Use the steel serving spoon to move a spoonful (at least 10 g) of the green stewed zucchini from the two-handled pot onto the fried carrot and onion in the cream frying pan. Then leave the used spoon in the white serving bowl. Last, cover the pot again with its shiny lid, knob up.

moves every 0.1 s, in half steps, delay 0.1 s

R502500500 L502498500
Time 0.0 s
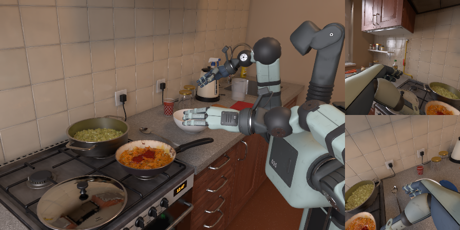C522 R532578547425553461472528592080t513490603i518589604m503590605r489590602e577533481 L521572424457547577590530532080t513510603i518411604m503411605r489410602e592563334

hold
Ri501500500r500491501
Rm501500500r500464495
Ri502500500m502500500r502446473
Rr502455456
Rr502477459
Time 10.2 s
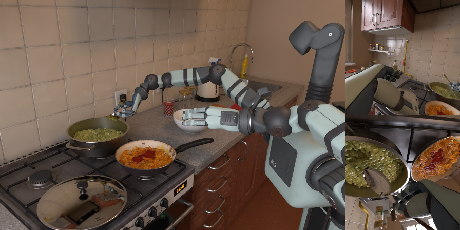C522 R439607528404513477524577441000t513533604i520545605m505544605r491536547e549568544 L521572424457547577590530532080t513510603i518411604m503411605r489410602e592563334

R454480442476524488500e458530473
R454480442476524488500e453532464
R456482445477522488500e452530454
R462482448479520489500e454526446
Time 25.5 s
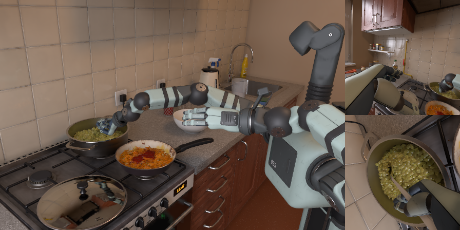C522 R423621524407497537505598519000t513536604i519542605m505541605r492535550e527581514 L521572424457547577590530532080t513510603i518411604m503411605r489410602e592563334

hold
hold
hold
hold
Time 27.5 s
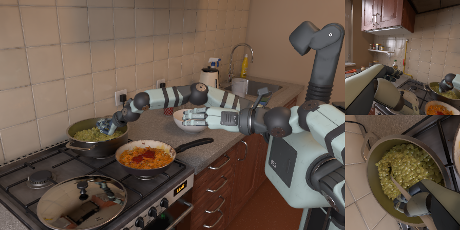C522 R423621524407497537505598519000t513536604i519542605m505541605r492535550e527581514 L521572424457547577590530532080t513510603i518411604m503411605r489410602e592563334

hold
hold
hold
hold
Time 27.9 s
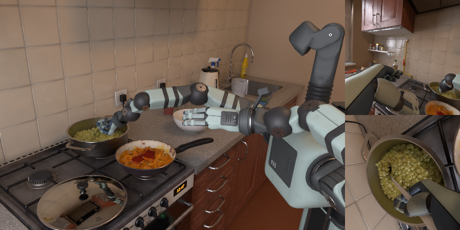C522 R423621524407497537505598519000t513536604i519542605m505541605r492535550e527581514 L521572424457547577590530532080t513510603i518411604m503411605r489410602e592563334

hold
hold
hold
hold
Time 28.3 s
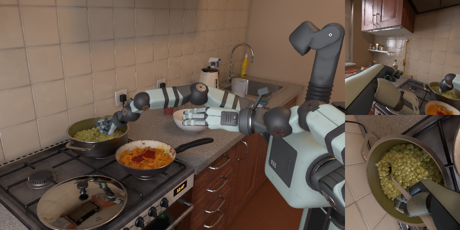C522 R423621524407497537505598519000t513536604i519542605m505541605r492535550e527581514 L521572424457547577590530532080t513510603i518411604m503411605r489410602e592563334

hold
hold
hold
hold
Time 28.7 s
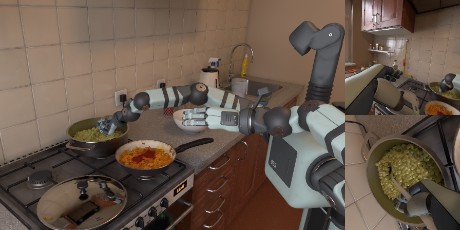C522 R423621524407497537505598519000t513536604i519542605m505541605r492535550e527581514 L521572424457547577590530532080t513510603i518411604m503411605r489410602e592563334

hold
hold
hold
hold
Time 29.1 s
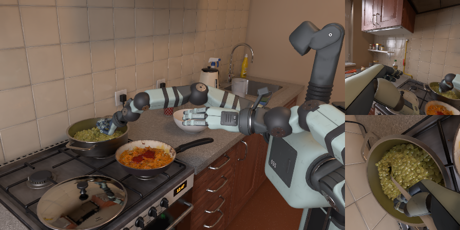C522 R423621524407497537505598519000t513536604i519542605m505541605r492535550e527581514 L521572424457547577590530532080t513510603i518411604m503411605r489410602e592563334

hold
hold
hold
hold
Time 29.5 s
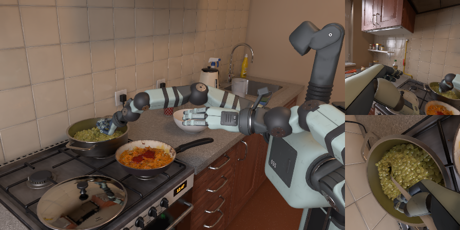C522 R423621524407497537505598519000t513536604i519542605m505541605r492535550e527581514 L521572424457547577590530532080t513510603i518411604m503411605r489410602e592563334

hold
hold
hold
hold
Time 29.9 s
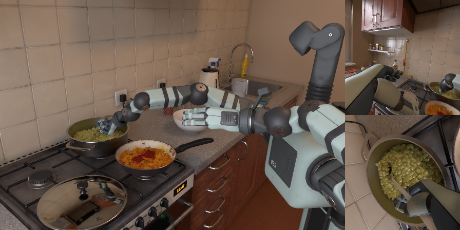C522 R423621524407497537505598519000t513536604i519542605m505541605r492535550e527581514 L521572424457547577590530532080t513510603i518411604m503411605r489410602e592563334

hold
hold
hold
hold
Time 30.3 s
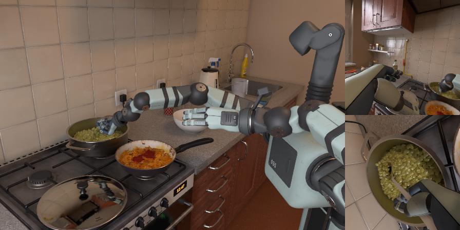C522 R423621524407497537505598519000t513536604i519542605m505541605r492535550e527581514 L521572424457547577590530532080t513510603i518411604m503411605r489410602e592563334

hold
hold
hold
hold
